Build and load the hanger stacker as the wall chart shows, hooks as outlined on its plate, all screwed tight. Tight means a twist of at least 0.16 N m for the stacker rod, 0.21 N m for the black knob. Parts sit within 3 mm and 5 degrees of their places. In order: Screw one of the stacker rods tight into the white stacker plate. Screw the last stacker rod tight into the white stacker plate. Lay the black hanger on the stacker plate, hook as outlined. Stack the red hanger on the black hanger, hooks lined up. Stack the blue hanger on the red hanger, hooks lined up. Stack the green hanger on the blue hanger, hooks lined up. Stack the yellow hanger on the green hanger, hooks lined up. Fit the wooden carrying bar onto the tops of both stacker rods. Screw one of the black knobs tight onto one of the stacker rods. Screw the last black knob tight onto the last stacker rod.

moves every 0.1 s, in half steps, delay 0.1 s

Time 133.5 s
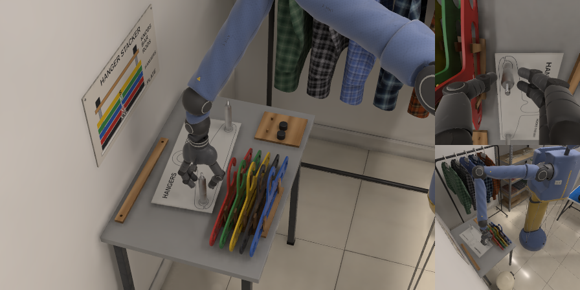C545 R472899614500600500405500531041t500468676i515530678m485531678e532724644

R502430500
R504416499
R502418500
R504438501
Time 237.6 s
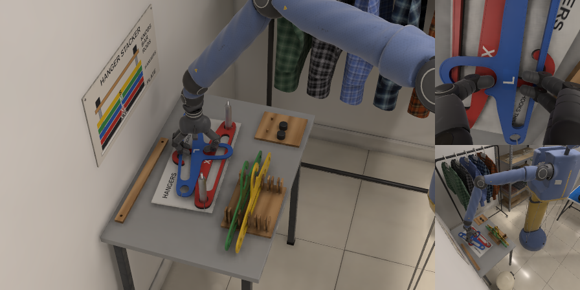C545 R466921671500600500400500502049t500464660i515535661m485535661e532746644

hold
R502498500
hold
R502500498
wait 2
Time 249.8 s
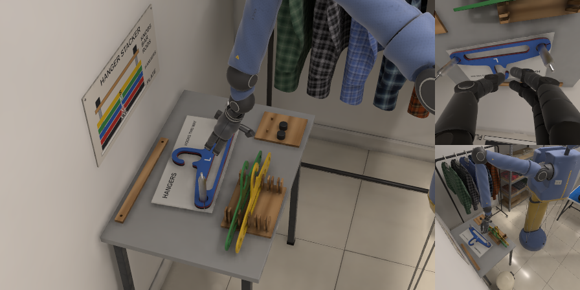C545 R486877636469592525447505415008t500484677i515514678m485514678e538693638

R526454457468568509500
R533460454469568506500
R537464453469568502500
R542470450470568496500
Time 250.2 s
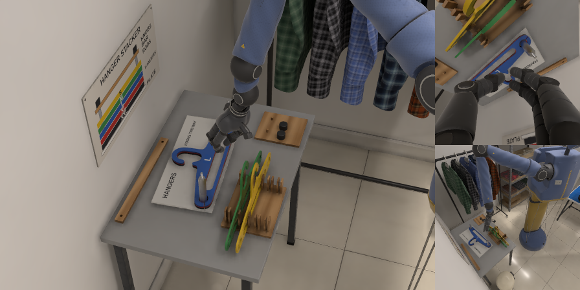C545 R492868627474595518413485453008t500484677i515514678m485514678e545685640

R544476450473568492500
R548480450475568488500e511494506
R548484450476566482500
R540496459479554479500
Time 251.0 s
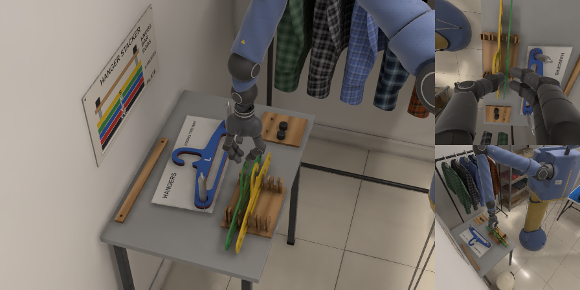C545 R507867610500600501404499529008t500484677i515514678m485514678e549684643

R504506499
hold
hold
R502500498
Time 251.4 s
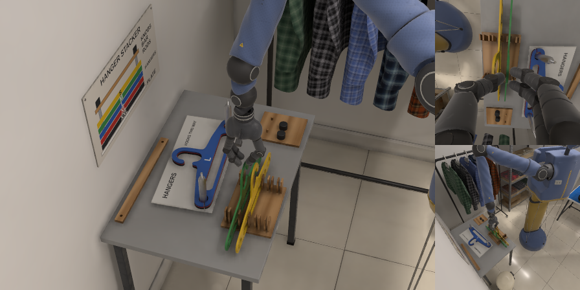C545 R507869610500600500404500530008t500484677i515514678m485514678e548686644

R502504500
R502508500
R504510503
R504510501
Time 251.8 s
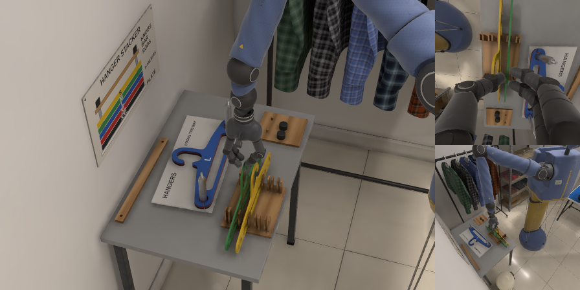C545 R507871610500600500404500529008t500484677i515514678m485514678e548688644

R504508501502502500500
R504508501
R504508499500500500500
R504508499
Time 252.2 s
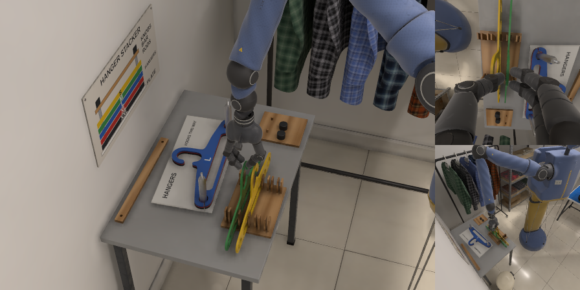C545 R507873611500600501405500530008t500484677i515514678m485514678e546690644

R502508500
R502508500
R504504499
R504500499
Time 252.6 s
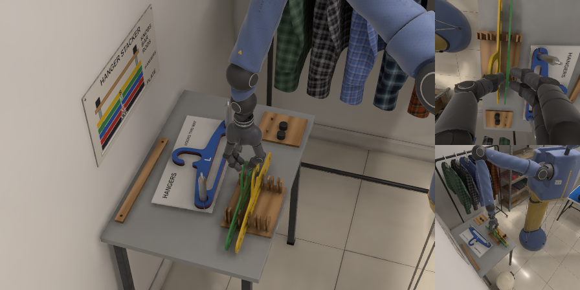C545 R507876611500600500405500530008t500484677i515514678m485514678e545692645

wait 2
Rt500502500i500485493m500485493
Rt500523489
Ri500487493m500487493
Ri500483491m500483491
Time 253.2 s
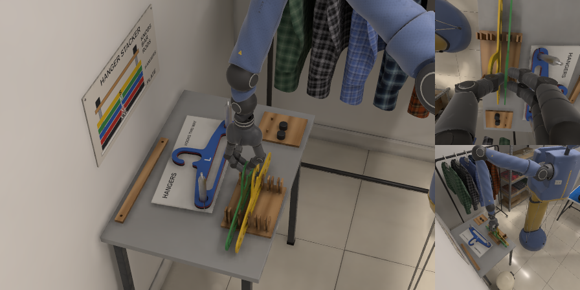C545 R507876611500600500405500530000t500485677i515508675m485508675e545692645

hold
hold
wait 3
R502478500
R502458500
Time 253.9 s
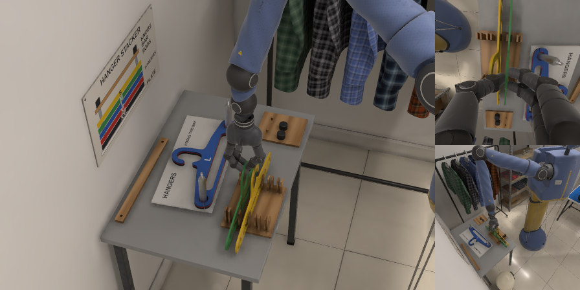C545 R507876611500600500405500530000t500487676i515509675m485509675e545692645

R502442498
R506432503
R511420524
R517414547
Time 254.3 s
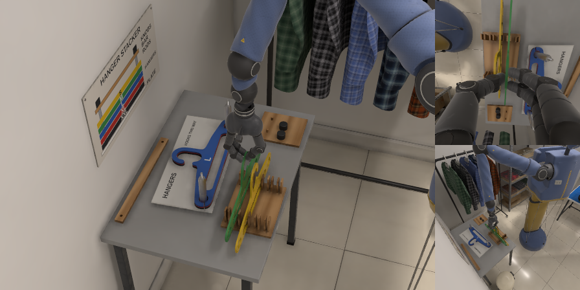C545 R508863611500600501405500530000t500487676i515509675m485509675e550683644

R527428579
R537450603
R541468619
R539478621
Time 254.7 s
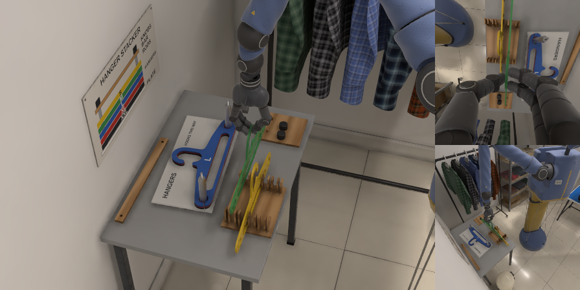C545 R513850629500600501405500530000t500487676i515508675m485509675e562667642

R541482619e524484502
R541482617e520490503
R541482617e519496507
R539482617e517502511
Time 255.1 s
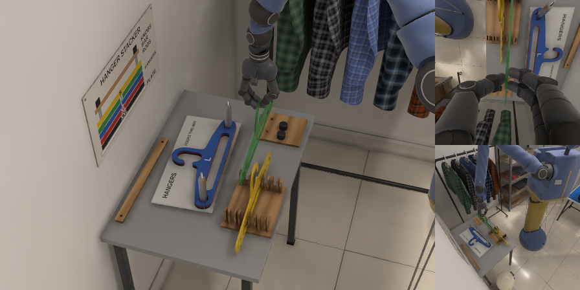C545 R521847656500600500405500530000t500487676i515508675m485508675e570661642

R530476612506502501500
R513468601511502506500
R461470545522500515500
R410478491533500523500
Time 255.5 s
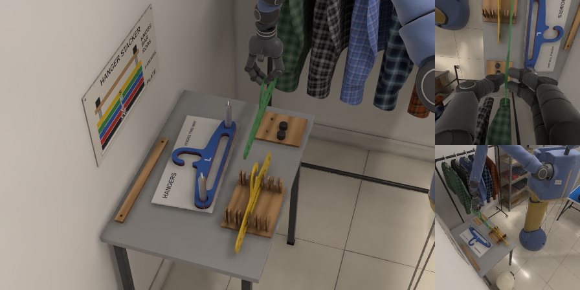C545 R525842679497600505405495531000t500487676i515508675m485508675e575659643

R385488457532496533500e472514498
R384500449524492540500e480530513
R390526449514488542500e485558536
R400552453506488541500e481586550
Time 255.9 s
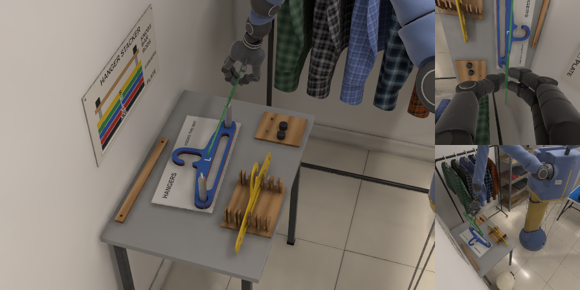C545 R501841671472593523409467524000t500487676i515508675m485508675e573659642

R415576459498490538500e468606552
R431594463493492531500e457618548
R442602467492492525500e448622539
R454602469493494521500
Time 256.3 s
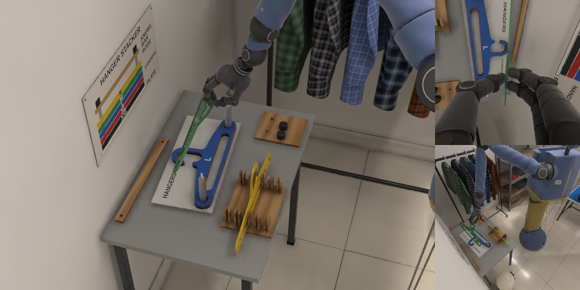C545 R483858664450585518417447519000t500487676i515508675m485508675e567678652

R473584478
R490558486497500508500
R499530492
hold
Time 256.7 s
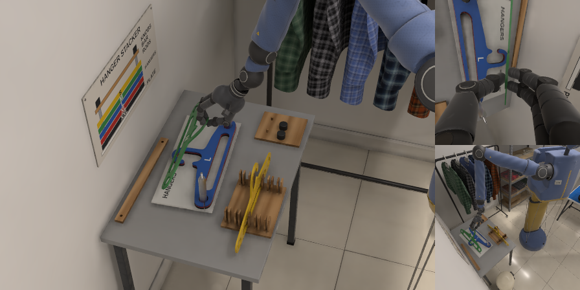C545 R477875661443581515421442520000t500487676i515508675m485508675e558696655

R502498498
hold
hold
hold
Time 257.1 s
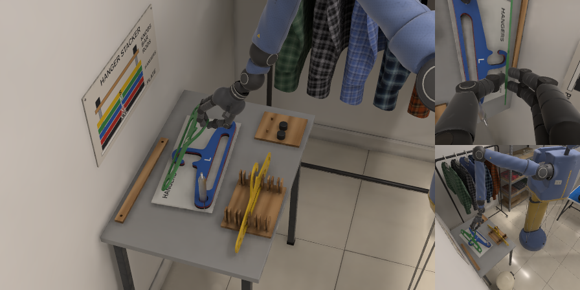C545 R477875660443581514422441520000t500487676i515508675m485508675e558698655

hold
R502498498
hold
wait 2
R508518497500498500500
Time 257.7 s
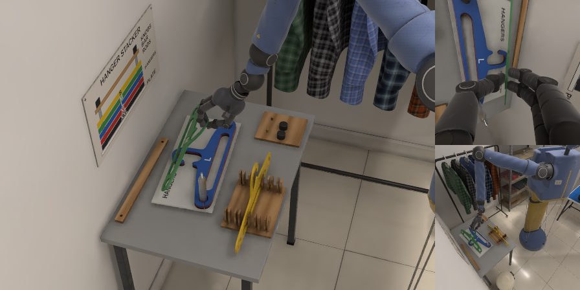C545 R477875660443581514422441520000t500487676i515508675m485508675e557698655

R519538495
R536550491498500498500
R550550489499500494500
R557558484
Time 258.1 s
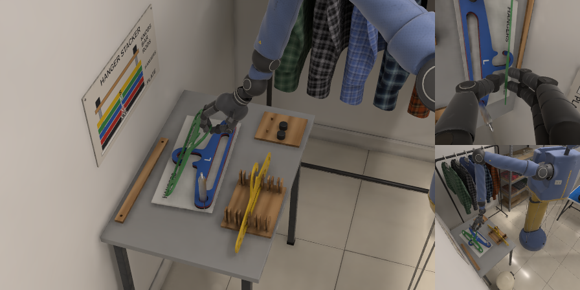C545 R481883660444581514421442519000t500487676i515508675m485508675e554703655

R557566486
R548570487500500502500
R540570490501500504500
R532564491
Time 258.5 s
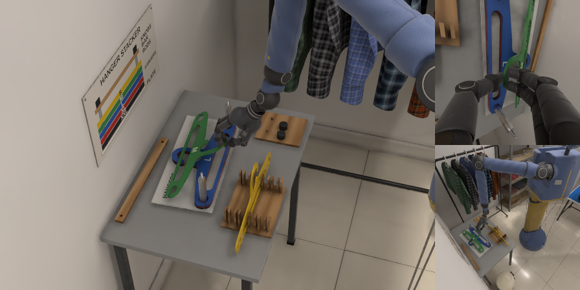C545 R492897657444582513420443519001t500483677i515507674m485507674e548714654

R521552493500500500500
R513530496i500485493m500485493
R507510497500500498500m500486494
Ri500486494
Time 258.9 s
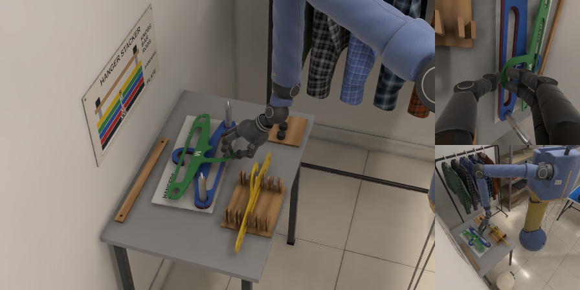C545 R496908656442580514422440519005t500479679i515506673m485506673e543727652

hold
Rt500522491i500489496m500489496
R502496498t500508498i500496499m500496499
R502494498t500499500i500501500m500501500
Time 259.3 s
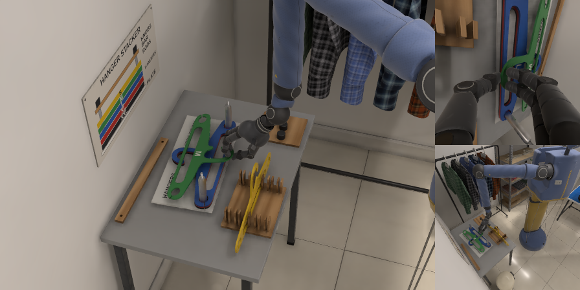C545 R497908656441579515423439519005t500478679i515506673m485506673e542727652

R507488497t500498500i500503500m500503500
R511482496499500496500t500497500i500504500m500504500
R513468496497500492500t500496501i500505500m500505500
R504462499496500485500t500480500i500517496m500517496
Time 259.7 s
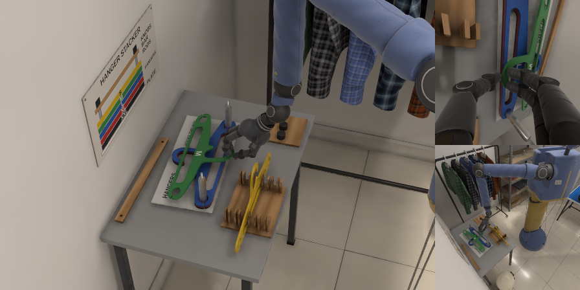C545 R498906656443581514421441519012t500475680i515509673m485509673e543725653

R468476509492498473500t500475499i500521494m500521494
R430500520488498458500t500478497i500521492m500521492
R401518526488500448500i500515493m500515493
R385526527488500444500t500496498i500507495m500507495
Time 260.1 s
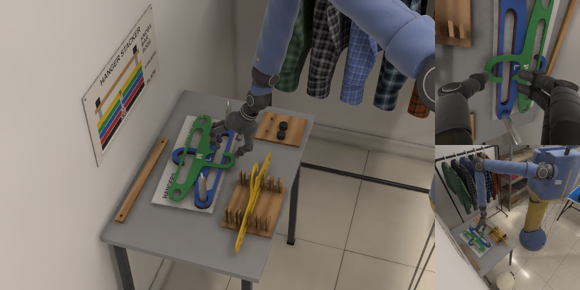C545 R490903658463592508410462521058t500450679i515530665m485530665e547716653

R389526524489502448500t500501499i500503497m500503497
R404522520493502454500t500504499
R440520509494502471500t500505497
R476520500498500488500t500506494
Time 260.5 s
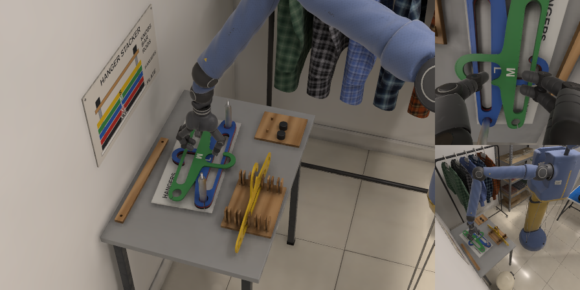C545 R469910663497600500403497523061t500451677i515535661m485535661e539730649

R496512499t500506492
R502502500502500500500t500505491
Rt500505491
Rt500505492
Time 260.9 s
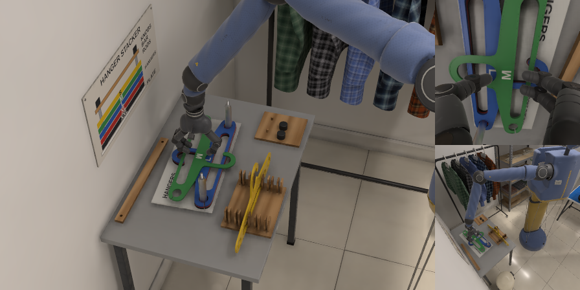C545 R467912663500600500403500523053t500459667i515535661m485535661e535737647

R500500500
hold
R504500499
R508508499
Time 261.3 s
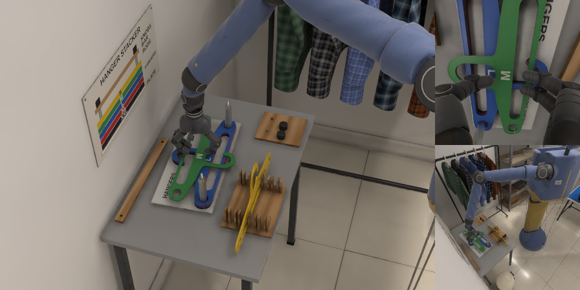C545 R467913663500600500403500523049t500463660i515535661m485535661e535737647

R512520500t500500499
R510526501500498502500
R504524501
R502516500
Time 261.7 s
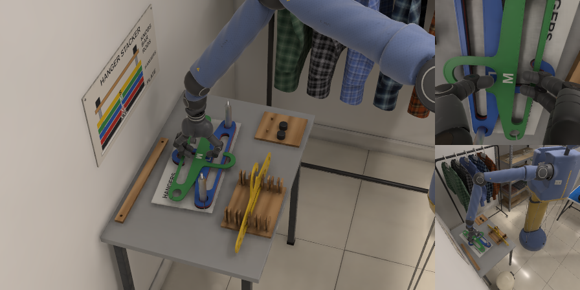C545 R468918663500600500403500523049t500463659i515535661m485535661e534740646

R502510498500500500500
R504502501
R504498501
hold
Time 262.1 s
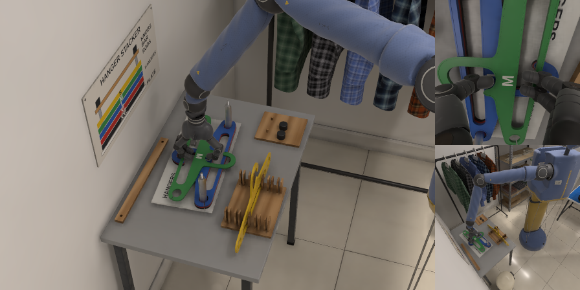C545 R468920663500600500403500523049t500463659i515535661m485535661e533742646

hold
hold
R502498498
Rt500500501
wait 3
Rt500505500i500495499m500495499
hold
Rt500504499
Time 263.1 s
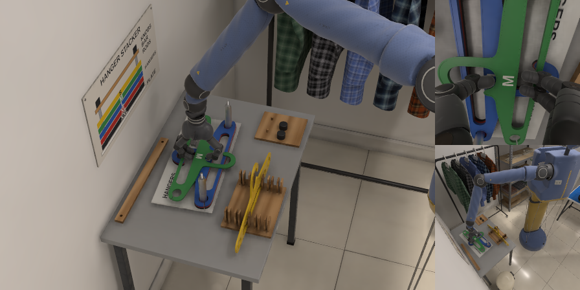C545 R468920663500600500403500522044t500466659i515533661m485533661e533743646

Rt500506500i500494500m500494500
hold
Rt500499500i500499500m500499500
Rt500501498i500498498m500498498
